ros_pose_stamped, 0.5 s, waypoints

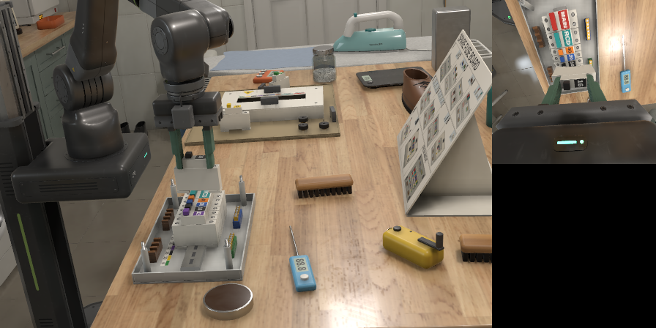R 424 -491 1032, 0 1 -100, 100 -8 0, 44. Base. Camera 652 -1546 1460, -12 92 -38, 99 9 -10
pose: {position: {x: 0.4240, y: -0.4908, z: 1.0319}, orientation: {x: -0.736, y: -0.677, z: -0.003, w: 0.004}}
gripper: {position: 0.0440}
base: {forward: 0.0000, left: 0.0000, turn_left: 0.000}

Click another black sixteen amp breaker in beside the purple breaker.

pose: {position: {x: 0.4087, y: -0.5327, z: 0.9739}, orientation: {x: -0.705, y: -0.709, z: -0.001, w: 0.002}}
gripper: {position: 0.0343}
base: {forward: 0.0000, left: 0.0001, turn_left: 0.000}
